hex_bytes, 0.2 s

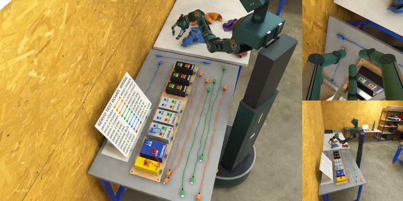R 128 1374 1714, -39 92 -6, 83 32 -46, 32, tips 0 -24 153, 21 12 152, -21 12 152. Base. Camera 1556, -4 78 62, 100 5 0

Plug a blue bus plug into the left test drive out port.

82483087F800800800C84800800800800800800800800800800800800
